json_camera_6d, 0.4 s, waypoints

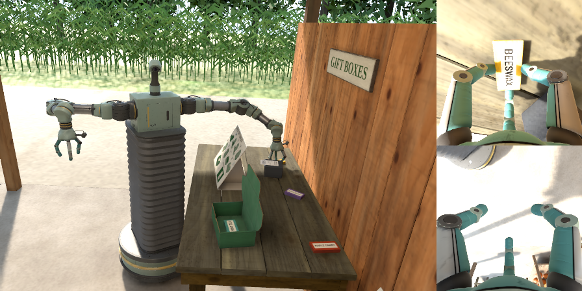R -790 48 1702, -5 93 36, -52 29 -80, 84, tips 0 -50 147, 44 25 147, -43 25 147. L 407 110 2217, 7 93 36, 85 13 -51, 50, tips 0 31 146, 28 -17 146, -31 -17 145. Base. Camera 904, 5 -93 -36
{"right": {"position": [-0.790, 0.048, 1.702], "rotation": [0.851, 0.231, -0.472, -0.524, 0.286, -0.802], "gripper": 0.084, "thumb": [0.000, -0.050, 0.147], "index": [0.044, 0.025, 0.147], "middle": [-0.043, 0.025, 0.147]}, "left": {"position": [0.407, 0.110, 2.217], "rotation": [0.524, -0.340, 0.781, 0.849, 0.135, -0.511], "gripper": 0.050, "thumb": [0.000, 0.031, 0.146], "index": [0.028, -0.017, 0.146], "middle": [-0.031, -0.017, 0.145]}, "base": [0.000, 0.000, 0.000]}

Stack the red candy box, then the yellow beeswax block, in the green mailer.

{"right": {"position": [-0.790, 0.048, 1.702], "rotation": [0.851, 0.230, -0.473, -0.524, 0.288, -0.802], "gripper": 0.085, "thumb": [0.000, -0.050, 0.147], "index": [0.044, 0.025, 0.147], "middle": [-0.044, 0.025, 0.147]}, "left": {"position": [0.410, 0.058, 2.197], "rotation": [0.524, -0.340, 0.781, 0.849, 0.134, -0.512], "gripper": 0.036, "thumb": [0.000, 0.022, 0.143], "index": [0.019, -0.006, 0.142], "middle": [-0.024, -0.013, 0.144]}, "base": [0.000, 0.000, 0.000]}
